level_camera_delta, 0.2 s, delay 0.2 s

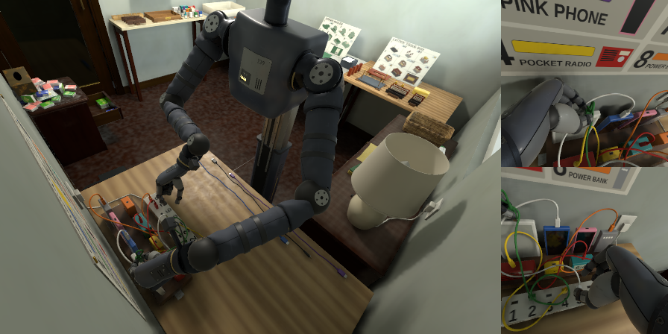R -191 698 475, 8 93 -37, -98 0 -21, 13, tips 15 27 124, 15 67 125, 6 43 74, -10 41 66, -21 39 60. L -217 669 264, -50 67 54, 66 -10 74, 0, tips 16 -40 124, 16 -60 125, 7 -45 63, -10 -42 57, -22 -42 52. Base. Camera 856, 9 72 69, 99 -12 0

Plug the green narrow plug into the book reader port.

R500500500t500500500i500500500m500499499r500500500l501500500 L499501486499500501501t500491497i501508498m500500500r500499499l500500500 B500500500
